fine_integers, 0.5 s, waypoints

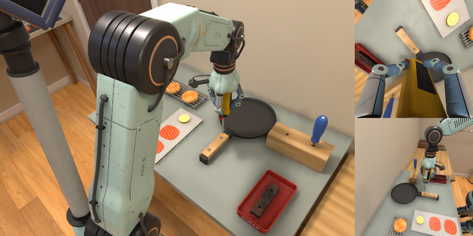R 402 170 192, -1 2 -100, 85 53 0, 37, tips 0 -20 145, 25 17 146, -26 14 146. Base. Camera -15 -277 768, 34 62 -70, 81 -58 -12
40219,16952,19184,-15196,-27318,-179,3729,0,-2041,14528,2465,1650,14555,-2614,1443,14597,0,0,0

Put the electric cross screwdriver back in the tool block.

52691,4661,22534,-18518,-25179,-228,2226,100,-741,13928,-1977,262,11552,1790,152,11698,-9,-6,-1
